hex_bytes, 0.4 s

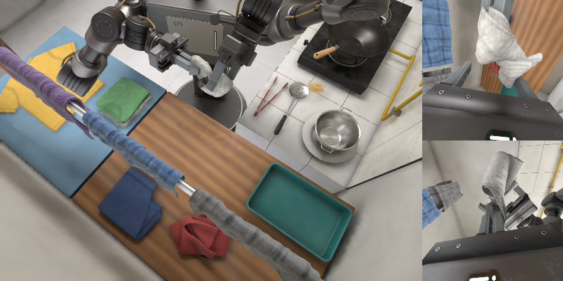R -41 540 424, 81 0 -58, 57 18 80, 4. L 17 559 386, -45 69 -56, 42 72 55, 90. Base. Camera 1751, -1 93 38, 100 1 0

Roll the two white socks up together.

800807802800800800FFF73886172B93DAC29902F7800800800
